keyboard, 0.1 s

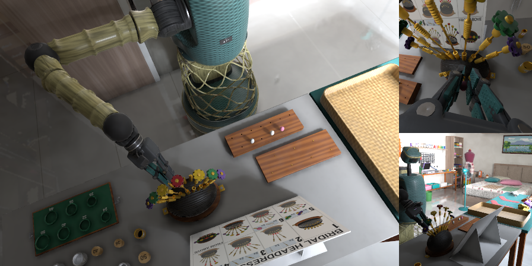R -223 841 247, 48 74 -46, -87 38 -31, 14. Base. Camera 1001, -12 90 43, 99 13 0

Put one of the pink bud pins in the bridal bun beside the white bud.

> d1 f2 s1 x14
